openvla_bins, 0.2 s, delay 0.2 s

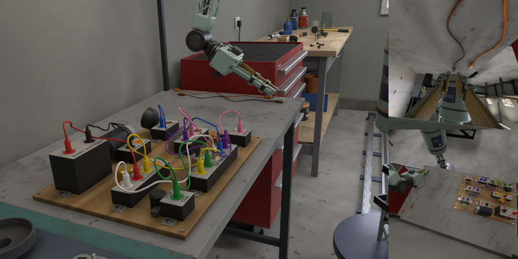R 287 -153 1381, 79 59 -14, 40 -33 85, 22. Base. Camera 397, -5 -94 -34

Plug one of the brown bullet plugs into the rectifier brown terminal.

132 134 128 128 128 128 31 128 128 128
